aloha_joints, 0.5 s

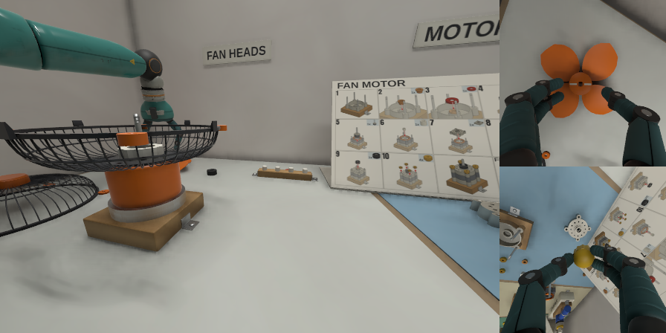R joints 89 90 -38 118 91 -97 19, 486 -320 209, 31 -5 -95, 81 53 24, 23, tips 0 -21 145, 12 19 146, -12 20 146. L joints 90 69 -54 63 -104 84 -50, 656 447 74, 21 11 -97, 45 -90 0, 56, tips 0 37 145, 12 -36 146, -12 -36 147. Torso joints 407. Base. Head 15 16. Camera 189 24 163, 93 25 -27, 26 -97 0
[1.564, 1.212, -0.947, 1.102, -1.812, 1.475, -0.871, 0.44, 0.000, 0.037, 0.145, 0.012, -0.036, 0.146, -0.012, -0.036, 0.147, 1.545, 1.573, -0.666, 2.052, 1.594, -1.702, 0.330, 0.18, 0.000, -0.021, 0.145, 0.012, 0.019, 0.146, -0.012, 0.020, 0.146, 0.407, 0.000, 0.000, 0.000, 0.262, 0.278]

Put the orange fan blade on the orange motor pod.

[1.511, 1.179, -0.961, 1.069, -1.832, 1.406, -0.847, 0.45, 0.000, 0.037, 0.145, 0.012, -0.036, 0.146, -0.012, -0.036, 0.146, 1.545, 1.573, -0.665, 2.052, 1.594, -1.702, 0.330, 0.07, 0.000, -0.005, 0.140, 0.012, 0.009, 0.143, -0.012, 0.005, 0.141, 0.407, 0.000, 0.000, 0.000, 0.262, 0.278]
